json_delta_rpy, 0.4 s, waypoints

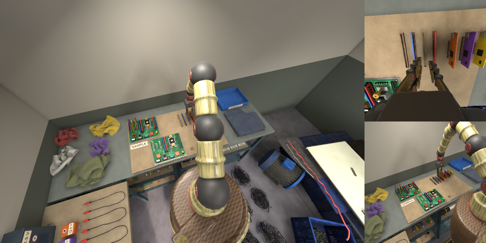R 584 -384 107, -1 1 -100, -36 -93 -1, 21. Base. Camera 38 139 1045, 46 -37 -81, -63 -78 0

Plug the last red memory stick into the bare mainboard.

{"arm": {"position": {"x": 8.3, "y": -43.7, "z": -21.7}, "rotation": {"roll": 0.0, "pitch": -0.6, "yaw": 0.4}}, "base": {"forward": -0.1, "left": -1.0, "turn_left": 0.0}}
